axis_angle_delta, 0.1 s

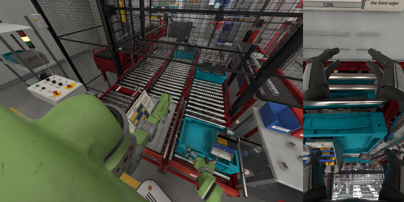R 444 -29 217, 73 26 -63, -33 94 0, 126, tips 19 -83 142, 18 82 142, -18 83 141, -18 -82 142. L 561 344 112, 1 1 -100, 94 33 1, 70, tips 18 43 147, 18 -43 146, -18 -43 146, -18 42 147. Base. Head 43 46. Camera 92 56 896, 51 48 -72, 68 -73 0

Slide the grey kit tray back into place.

right position: 0.0 0.0 0.0; thumb: 0.0 0.0 0.0; index: 0.0 0.0 0.0; middle: 0.0 0.0 0.0; ring: 0.0 0.0 0.0
left position: -0.9 -1.7 4.2; rotation: -0.31 0.95 -0.09 0.7; gripper: 7.9; thumb: 0.0 0.4 0.0; index: 0.0 -0.5 0.0; middle: 0.0 -0.5 0.0; ring: 0.0 0.5 0.0
base: 0.0 0.0 0.0
